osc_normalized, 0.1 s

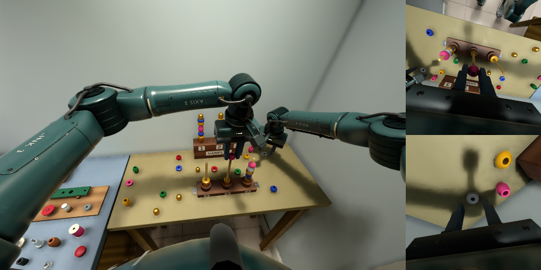R 633 -228 814, 18 -9 -98, 43 90 0, 40. L 439 -46 972, 0 0 -100, -21 98 0, 24. Base. Camera 113 9 1328, 75 8 -65, 11 -99 0

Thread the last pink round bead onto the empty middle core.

[-0.004, 0.002, -0.016, 0.000, 0.000, 0.000, 0.27, 0.000, 0.001, -0.022, 0.000, 0.000, 0.000, 0.67, 0.000, 0.000, 0.000]
